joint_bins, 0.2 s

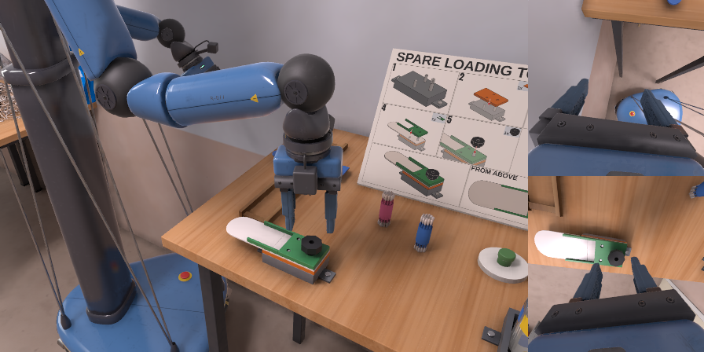R joints 17 16 90 0 -102 77, 525 -352 954, 7 -2 -100, 100 -7 7, 53. L joints 4 -52 128 10 -42 145, 245 200 915, 57 -8 -82, -38 -91 -18, 94. Torso joints 800. Base. Camera 536 -882 1367, -13 84 -53, 99 15 -1

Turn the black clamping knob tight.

128 109 166 129 135 128 143 127 128 128 127 128 129 255 128 128 128 128
